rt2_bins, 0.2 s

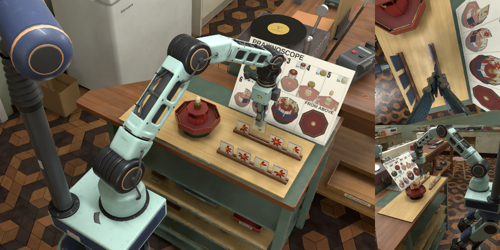R 595 -184 916, 1 0 -100, 100 -1 1, 2. Base. Camera -506 -549 1996, 61 38 -70, 53 -85 0

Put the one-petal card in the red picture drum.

0 129 149 154 128 128 128 255 128 128 128
